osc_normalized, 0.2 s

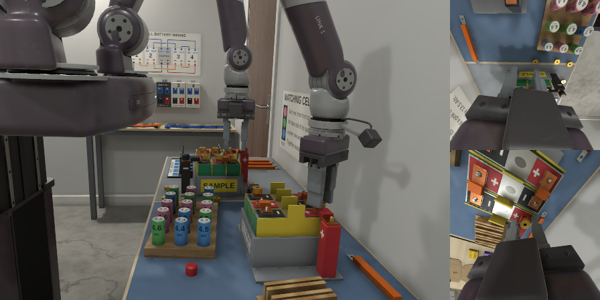R 485 -63 132, 0 0 -100, 76 65 0, 28. L 340 200 178, 0 0 -100, -99 12 0, 34. Base. Camera 263 -639 349, 6 98 -21, 100 -5 3

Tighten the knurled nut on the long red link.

[0.002, 0.002, -0.006, -0.003, -0.001, 0.672, 0.40, 0.000, 0.000, 0.000, 0.000, 0.000, 0.000, 0.28, 0.000, 0.000, 0.000]
